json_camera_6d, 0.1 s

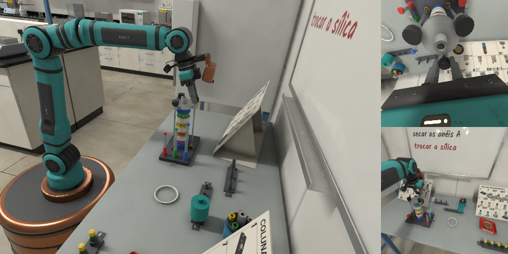R 17 -114 892, 25 87 43, 18 -47 86, 26. Camera 588, 7 -87 -49
{"arm": {"position": [0.017, -0.114, 0.892], "rotation": [-0.952, 0.134, 0.275, 0.182, -0.474, 0.861], "gripper": 0.026}}

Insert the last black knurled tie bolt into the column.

{"arm": {"position": [0.016, -0.108, 0.895], "rotation": [-0.952, 0.134, 0.275, 0.182, -0.474, 0.861], "gripper": 0.018}}
